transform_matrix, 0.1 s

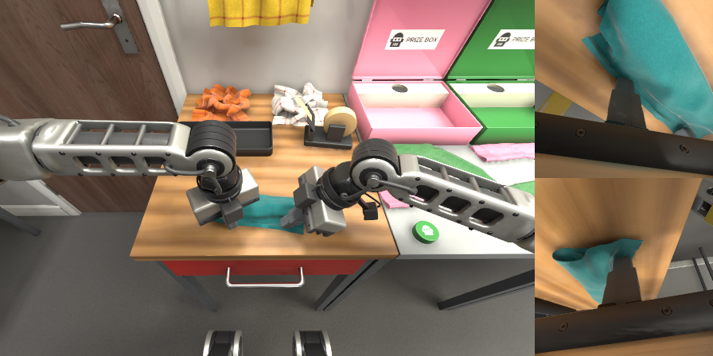R 339 -41 816, 0 54 -84, -100 -6 -4, 0. L 340 74 814, 0 0 -100, 47 -88 0, 0. Base. Head 0 52. Camera 115 0 1248, 62 0 -79, 0 -100 0
right matrix: 0.069 -0.998 0.003 0.339 -0.842 -0.056 0.536 -0.041 -0.535 -0.040 -0.844 0.816; gripper: 0.000
left matrix: 0.883 0.469 0.001 0.340 0.469 -0.883 0.002 0.074 0.002 -0.001 -1.000 0.814; gripper: 0.000
base: 0.000 0.000 0.000
head: 0.000 0.908

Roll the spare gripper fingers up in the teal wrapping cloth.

right matrix: 0.068 -0.998 0.002 0.339 -0.844 -0.057 0.533 -0.041 -0.532 -0.038 -0.846 0.814
left matrix: 0.884 0.468 -0.001 0.335 0.468 -0.884 0.003 0.075 0.000 -0.003 -1.000 0.813
